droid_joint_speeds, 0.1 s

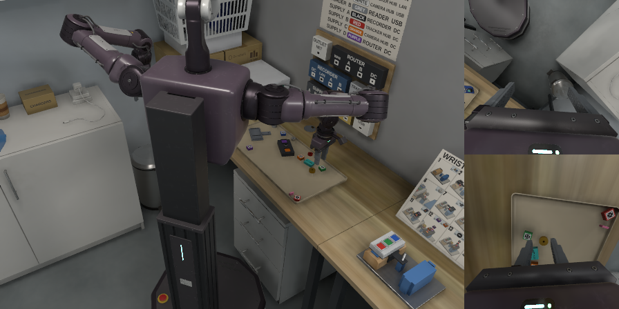R joints 84 70 -111 101 -64 -7 57, 414 -363 839, 0 0 -100, -89 45 0, 36. L joints -29 116 11 109 -64 15 121, 411 422 975, 0 0 -100, 0 100 0, 110. Torso joints 767. Base. Camera -907 -447 1864, 74 27 -62, 33 -94 -1

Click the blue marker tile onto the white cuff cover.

[-0.01, -0.56, 0.03, -0.45, -0.07, 0.19, -0.60, 0.67, -0.01, 0.00, 0.00, 0.00, 0.00, 0.00, 0.00, 0.00, 0.000, 0.000, 0.000, 0.00]
